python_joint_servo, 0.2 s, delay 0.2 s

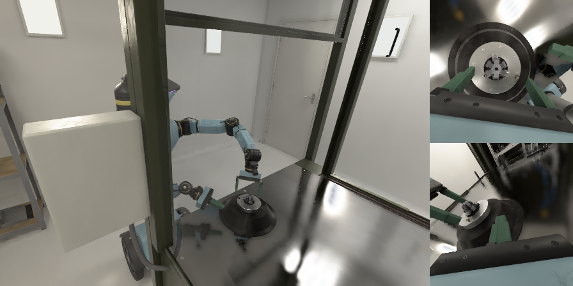R joints 42 5 -58 87 -4 -42 -121, 577 111 92, 81 52 -27, 46 -85 -26, 0. L joints 104 40 -116 70 -62 59 -27, 603 267 124, 23 -30 -93, -74 -67 3, 110. Torso joints 223. Camera 1213 -469 841, -71 57 -42, 61 79 4
right.servo_j([0.739, 0.093, -1.017, 1.525, -0.067, -0.726, -2.119])
right.gripper.move(0.000)
left.servo_j([1.809, 0.704, -2.028, 1.215, -1.090, 1.022, -0.466])
left.gripper.move(0.110)
torso.move(0.223)

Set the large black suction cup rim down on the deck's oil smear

right.servo_j([0.791, 0.008, -1.020, 1.337, -0.077, -0.638, -2.107])
left.servo_j([1.688, 0.883, -1.875, 1.255, -0.964, 0.936, -0.846])
